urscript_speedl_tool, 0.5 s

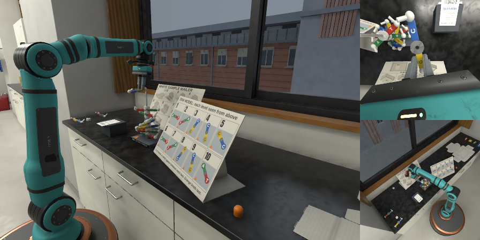R -225 155 1180, -10 99 -14, -84 0 54, 15. Base. Camera 1231, 0 28 96, 100 1 0

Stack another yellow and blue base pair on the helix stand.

speedl(in_tool([0.094, -0.228, -0.040, -0.15, 0.00, 0.81]), a=5)
rq_move(234)
set_base([0.000, 0.000, 0.000])
